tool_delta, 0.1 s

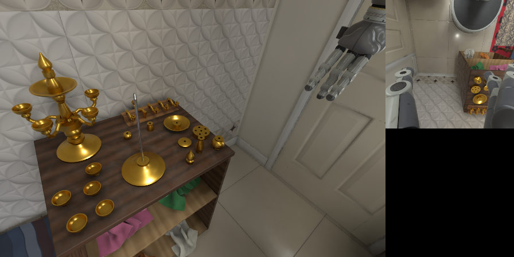R 465 229 535, 0 100 0, -80 0 -60, 152, tips 0 -93 176, 30 122 160, 0 90 178, -30 122 160. Base. Camera 571, 5 63 77, 100 -8 0

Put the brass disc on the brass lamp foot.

R500500509t500500500i500504496r500504496
